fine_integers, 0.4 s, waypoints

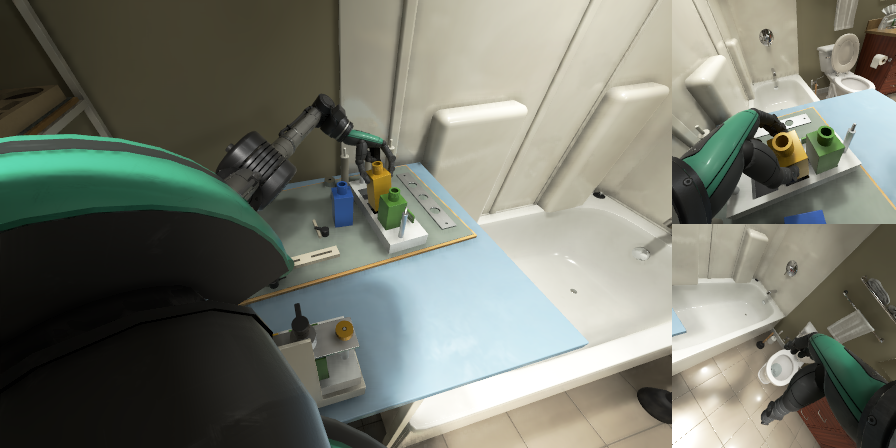R 424 -420 512, 0 0 -100, 100 0 0, 96, tips 15 -12 123, 21 106 124, 4 106 125, -13 107 122, -28 104 102. L 549 468 151, -10 -50 -86, -92 37 -11, 46, tips 15 -15 124, 23 -76 125, 7 -76 125, -10 -42 56, -22 -42 51. Base. Head 50 42. Camera 68 64 558, 46 57 -69, 76 -65 -2
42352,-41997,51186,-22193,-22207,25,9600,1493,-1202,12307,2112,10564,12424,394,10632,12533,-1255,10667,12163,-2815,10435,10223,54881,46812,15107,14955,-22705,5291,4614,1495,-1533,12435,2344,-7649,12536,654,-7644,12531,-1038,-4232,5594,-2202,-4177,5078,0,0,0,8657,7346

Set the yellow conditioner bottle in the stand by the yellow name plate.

42316,-42038,51186,-22194,-22206,19,9600,1492,-1200,12307,2112,10562,12425,393,10631,12533,-1256,10666,12163,-2816,10434,10224,54726,47278,14581,14956,-22713,5296,3171,1636,-3244,12208,2258,-6756,12412,636,-6732,12312,-1012,-4219,5619,-2136,-4191,5140,0,-18,-2,8640,7328
